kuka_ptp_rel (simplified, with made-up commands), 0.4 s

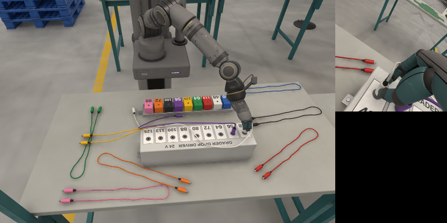R joints -17 50 23 72 129 -28 -109, 593 331 134, 0 28 -96, 100 0 0, 2, tips 13 30 104, 14 50 105, 6 38 53. Torso joints 584. Base. Camera 1085 19 748, -69 4 -72, 7 100 -1

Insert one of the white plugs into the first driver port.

PTP_REL {A1 0.03, A2 0.07, A3 0.05, A4 -0.08, A5 -0.04, A6 -0.02, A7 -0.03}
GRIP(0.0)
SET_thumb({thumb_x -0.1, thumb_y 3.1, thumb_z -2.0})
SET_index({index_x 0.5, index_y -3.2, index_z -2.1})
